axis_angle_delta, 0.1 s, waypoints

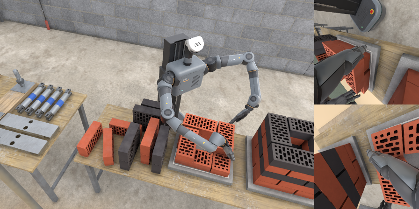R 722 -39 241, 26 96 -13, 10 -16 -98, 28, tips 58 103 74, 33 142 97, 6 153 101, -21 139 102. L 577 196 162, 73 -38 -57, 68 49 54, 28, tips 58 -103 74, 33 -142 96, 6 -153 101, -21 -136 105. Base. Camera 1093 -958 1455, -57 39 -72, 52 85 5

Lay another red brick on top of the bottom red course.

right position: 0.2 -0.6 -0.2; rotation: 0.54 0.82 -0.19 2.6; gripper: 2.7; thumb: 0.0 0.0 0.0; index: 0.0 0.0 0.0; ring: 0.2 -1.7 1.3
left position: -0.5 0.2 -0.3; rotation: -0.01 -0.20 0.98 4.6; gripper: 2.8; thumb: 0.0 0.0 -0.1; index: 0.0 0.1 0.0; middle: 0.0 0.0 0.0; ring: 0.2 1.8 1.2
base: 0.0 0.0 0.0
